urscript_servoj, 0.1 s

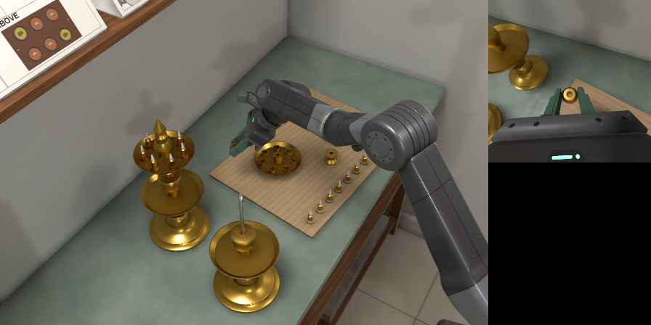R joints 32 57 44 34 54 -60, 741 -373 946, 63 14 -77, 23 -97 0, 31. Torso joints 411. Base. Camera 346 550 1912, 26 -65 -72, -94 -34 -4
servoj([0.5621, 0.9910, 0.7614, 0.5957, 0.9427, -1.0387])
rq_move(184)
set_torso([0.411])
set_base([0.000, 0.000, 0.0000])

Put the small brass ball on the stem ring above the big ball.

servoj([0.5447, 0.9068, 0.8234, 0.6253, 1.0192, -1.1151])
rq_move(255)
